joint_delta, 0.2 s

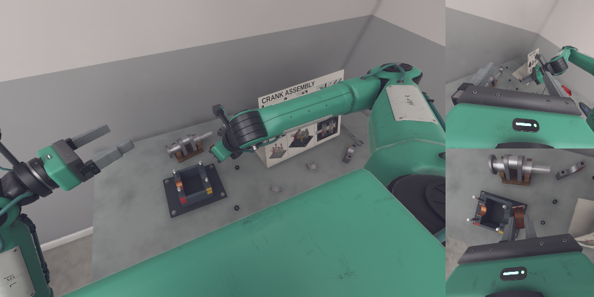R joints 78 52 -96 139 -133 73 67, 449 -145 185, 42 21 -88, 44 -90 0, 20. L joints 11 22 -3 143 -110 67 2, 444 96 378, 47 -87 -12, -83 -48 27, 110. Torso joints 783. Base. Head -22 54. Camera 122 -29 684, 54 -22 -81, -37 -93 0

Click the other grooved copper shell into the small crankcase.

R468373511468452636700494 L500500500502500501501500 B500500500 E500500
